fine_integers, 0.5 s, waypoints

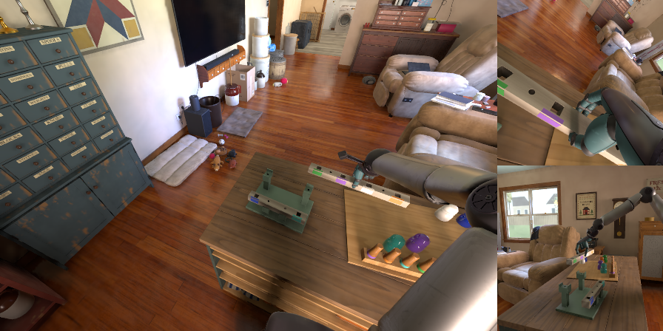R 684 7 198, 0 -1 -100, 99 -11 0, 32, tips 15 25 124, 24 71 125, 7 72 125, -10 43 56, -22 41 51. Base. Camera 18 187 797, 66 30 -69, 41 -91 0
68406,670,19843,23402,20906,-146,3180,1513,2462,12425,2387,7131,12526,672,7153,12520,-1045,4252,5576,-2178,4144,5104,0,0,0

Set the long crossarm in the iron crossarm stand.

65645,21540,22760,23199,21112,-195,1686,1875,5909,11127,2187,5331,12025,572,5454,11920,-1069,4280,5540,-2132,4142,5106,-1,-3,2
